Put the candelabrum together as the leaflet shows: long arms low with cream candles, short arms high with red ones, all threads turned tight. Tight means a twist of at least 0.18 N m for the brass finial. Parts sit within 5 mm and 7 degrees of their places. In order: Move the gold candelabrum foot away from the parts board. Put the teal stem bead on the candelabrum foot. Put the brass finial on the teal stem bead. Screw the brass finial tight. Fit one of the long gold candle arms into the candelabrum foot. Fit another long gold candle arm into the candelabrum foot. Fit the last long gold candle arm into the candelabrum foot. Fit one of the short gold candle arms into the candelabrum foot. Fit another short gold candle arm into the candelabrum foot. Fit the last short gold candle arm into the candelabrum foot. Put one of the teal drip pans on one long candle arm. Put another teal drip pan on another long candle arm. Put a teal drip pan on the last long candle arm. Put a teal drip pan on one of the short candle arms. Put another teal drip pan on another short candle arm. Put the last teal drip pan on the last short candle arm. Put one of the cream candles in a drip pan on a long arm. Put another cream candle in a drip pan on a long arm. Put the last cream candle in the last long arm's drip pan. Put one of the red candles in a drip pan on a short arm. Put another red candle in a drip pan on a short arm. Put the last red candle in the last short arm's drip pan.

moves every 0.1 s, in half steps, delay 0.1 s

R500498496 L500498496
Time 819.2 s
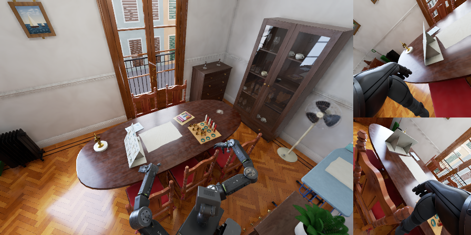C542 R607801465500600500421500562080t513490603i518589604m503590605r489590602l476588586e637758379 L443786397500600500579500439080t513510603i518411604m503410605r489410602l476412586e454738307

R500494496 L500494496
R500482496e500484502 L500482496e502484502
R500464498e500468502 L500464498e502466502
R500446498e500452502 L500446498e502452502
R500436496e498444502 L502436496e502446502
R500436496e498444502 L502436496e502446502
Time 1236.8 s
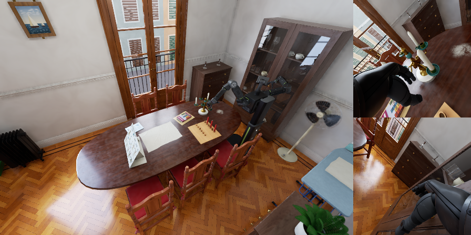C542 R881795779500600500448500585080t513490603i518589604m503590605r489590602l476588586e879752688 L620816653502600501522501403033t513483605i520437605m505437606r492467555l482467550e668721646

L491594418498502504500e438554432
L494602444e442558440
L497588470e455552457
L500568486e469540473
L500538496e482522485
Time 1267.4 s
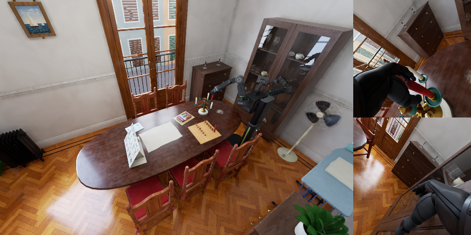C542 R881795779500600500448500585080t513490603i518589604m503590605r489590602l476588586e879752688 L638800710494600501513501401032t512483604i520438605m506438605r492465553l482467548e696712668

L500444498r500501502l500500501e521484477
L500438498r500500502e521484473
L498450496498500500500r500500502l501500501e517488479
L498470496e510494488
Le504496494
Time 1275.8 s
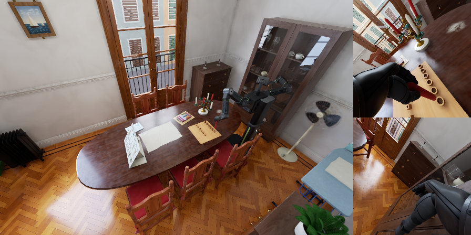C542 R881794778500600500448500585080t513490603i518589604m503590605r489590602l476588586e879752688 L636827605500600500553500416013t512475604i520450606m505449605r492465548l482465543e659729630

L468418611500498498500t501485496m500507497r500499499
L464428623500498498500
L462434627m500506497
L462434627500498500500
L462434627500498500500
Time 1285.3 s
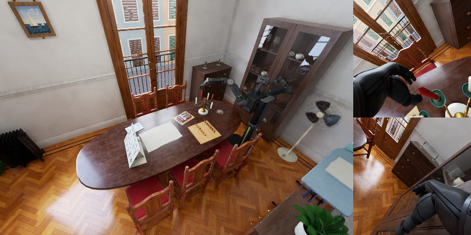C542 R881795779500600500448500585080t513490603i518589604m503590605r489590602l476588586e879752688 L601786730502600495561495421032t513483605i520438606m505438605r492466556l482467550e682734688

L531432417e536424443
L544436389e547408421
L552442374e553412416
L554446368e557420410
L554448368e557428406
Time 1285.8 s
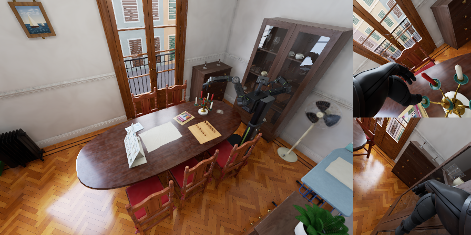C542 R881795779500600500448500585080t513490603i518589604m503590605r489590602l476588586e879752688 L609773708501600496561496421032t513483605i520438606m505438605r492466556l482467550e691716673

L554450368e557438406
L554450366e557448406
L552452368e557458410
L548454378e556470430
L539464399e547484464
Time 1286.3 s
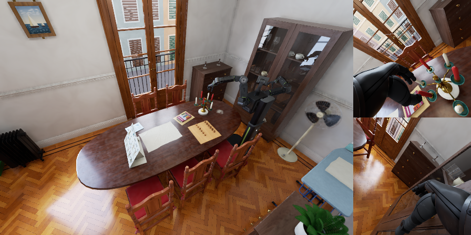C542 R881795779500600500448500585080t513490603i518589604m503590605r489590602l476588586e879752688 L621762682501600496561496421032t513483605i520438606m505438605r492466556l482467550e704705653

L528474427e534494491
L515484456e520498503
hold
hold
hold
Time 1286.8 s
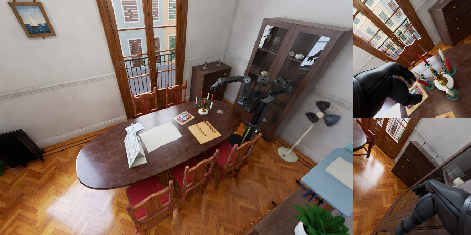C542 R881795779500600500448500585080t513490603i518589604m503590605r489590602l476588586e879752688 L624759672502600495561495421032t513483605i520438606m505438605r492466556l482467550e708704652

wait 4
L498502498
hold
hold
L498502498t500505500i500495500m500495500
Lt500511500i500490500m500490500
Lt500516500i500485500m500485500
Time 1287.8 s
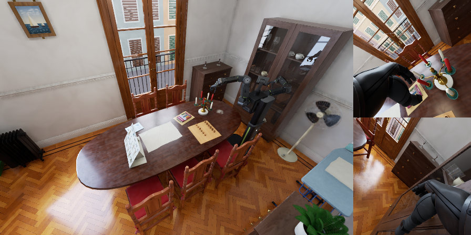C542 R881795779500600500448500585080t513490603i518589604m503590605r489590602l476588586e879752688 L624759672502600495561495421041t513487605i520433606m506433605r492466556l482467550e708704652

Lt500518500i500483500m500483500
Lt500518499i500483499m500482500
Lt500512498
Li500495499
hold
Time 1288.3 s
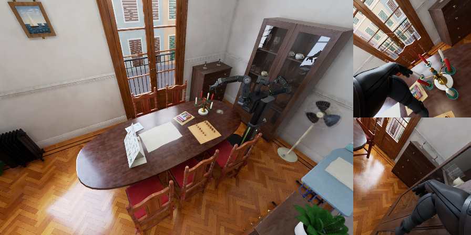C542 R881795779500600500448500585080t513490603i518589604m503590605r489590602l476588586e879752688 L624759672502600495561495421080t513510604i520411605m506411605r492466556l482467550e708704652

hold
hold
hold
hold
hold
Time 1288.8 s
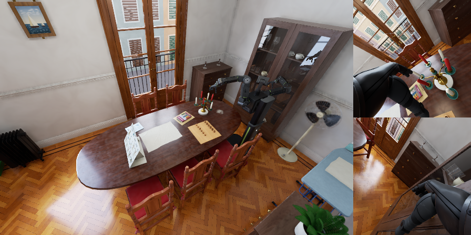C542 R881795779500600500448500585080t513490603i518589604m503590605r489590602l476588586e879752688 L624759672502600495561495421080t513510603i520411604m506411605r492466556l482467550e708704652

hold
hold
hold
hold
hold
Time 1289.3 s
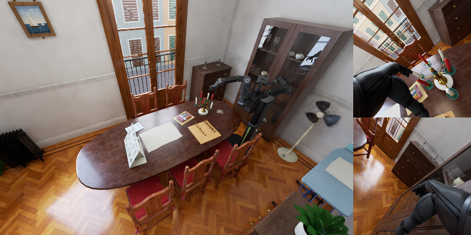C542 R881795779500600500448500585080t513490603i518589604m503590605r489590602l476588586e879752688 L624759672502600495561495421080t513510603i520411604m506411605r492466556l482467550e708704652

done
